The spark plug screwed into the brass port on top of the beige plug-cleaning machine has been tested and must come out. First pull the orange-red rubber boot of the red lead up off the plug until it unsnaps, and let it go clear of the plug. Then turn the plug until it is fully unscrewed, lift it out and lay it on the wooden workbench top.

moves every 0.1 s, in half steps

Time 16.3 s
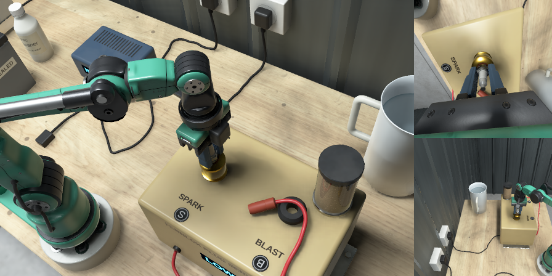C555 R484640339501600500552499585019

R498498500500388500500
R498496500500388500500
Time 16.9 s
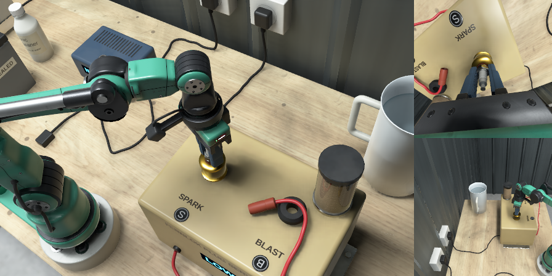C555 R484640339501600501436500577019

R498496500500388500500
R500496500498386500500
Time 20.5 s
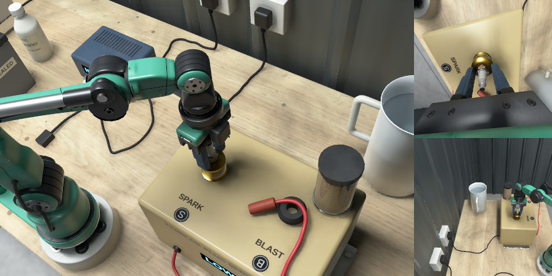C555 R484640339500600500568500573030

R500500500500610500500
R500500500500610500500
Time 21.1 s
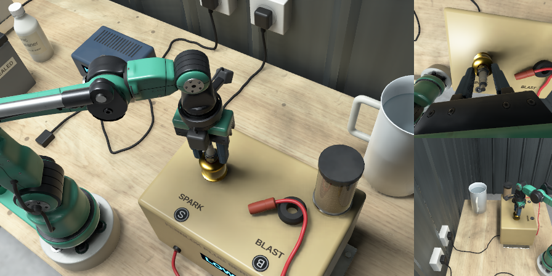C555 R484640339501600500592499460030

R500500500500568500500
R500500500500524500500
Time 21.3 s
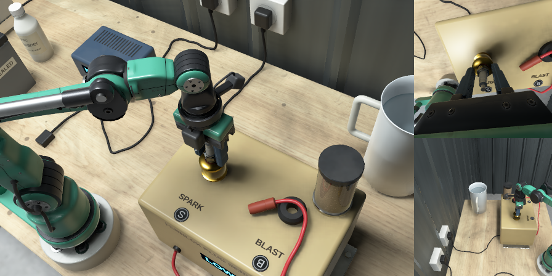C555 R484640339501600500582499442024

R500500500500480500500
R500500500500448500500
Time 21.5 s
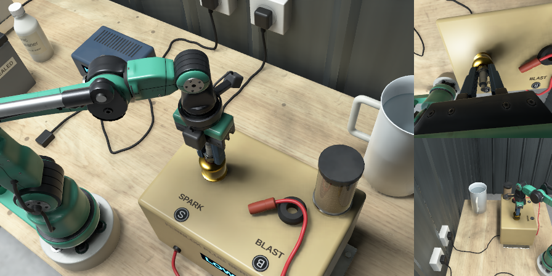C555 R484640339501600500588499453019

R500500500500420500500
R500498500500400500500
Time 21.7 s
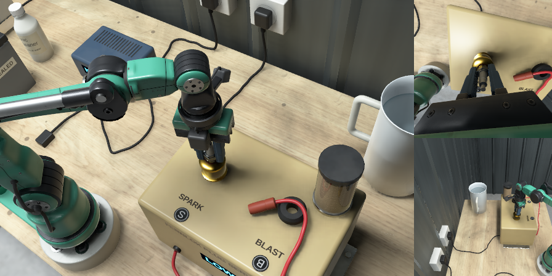C555 R484640339501600501599500484019

R500498500500392500500
R500498500498390500500
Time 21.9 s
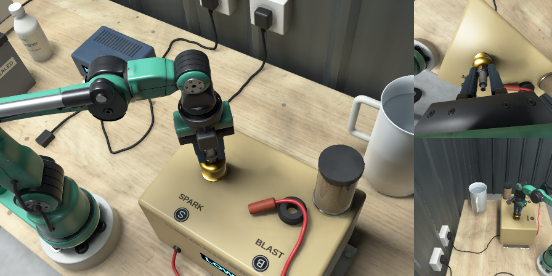C555 R484640339500600501597500524019

R500498500500390498500
R500498500500386498500
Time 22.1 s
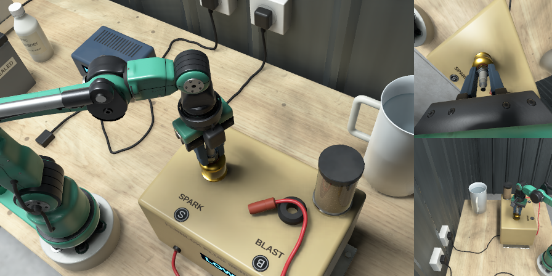C555 R484639339500600501579499562019

R502498500500390498500
R502498500500388498500
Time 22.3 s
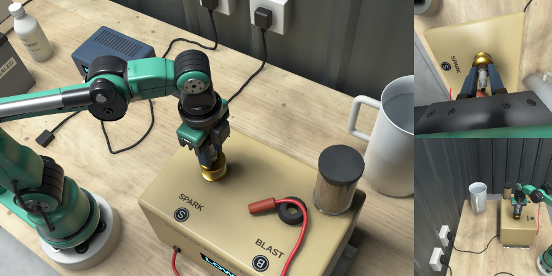C555 R484639339500600501547499588019

R502498500500388498500
R502498500500388498500
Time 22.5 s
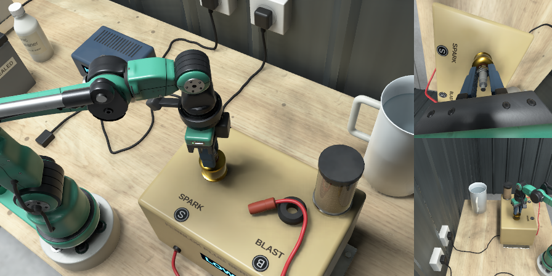C555 R484639339500600501506499600019

R502496501500388498500
R502496501500390498500
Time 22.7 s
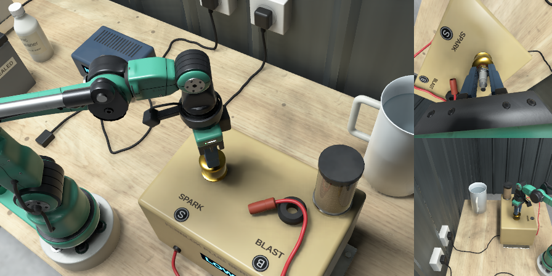C555 R484639339499600500466500594019

R502496501500388498500
R502496501501388498500
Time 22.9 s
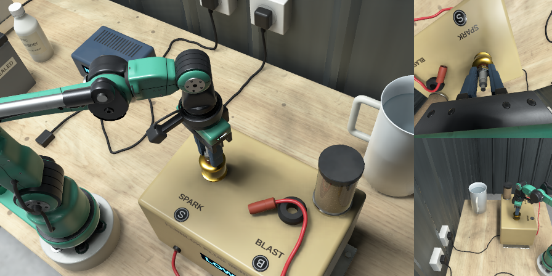C555 R484639339499600500431500572019

R500496502501390498500
R500496502501388498500
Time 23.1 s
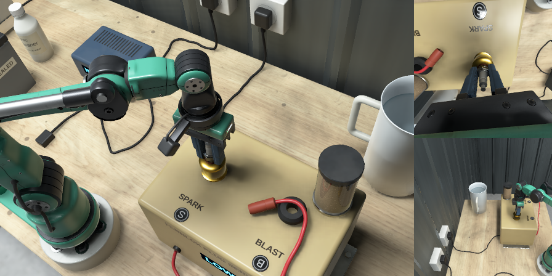C555 R484639339500600500408500538019

R500496502501388498500
R500496502501388498500
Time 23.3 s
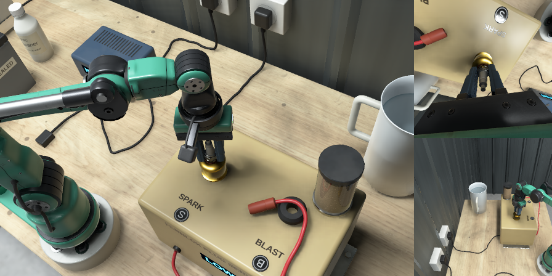C555 R484639339500600500400500497019

R500496502501388498500
R500496502500388498500
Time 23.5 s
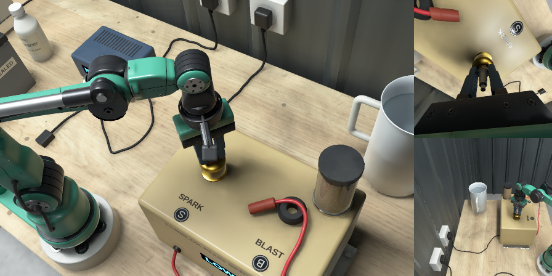C555 R484639339500600500410500457019

R499496502500388500500
R499496502500390500500
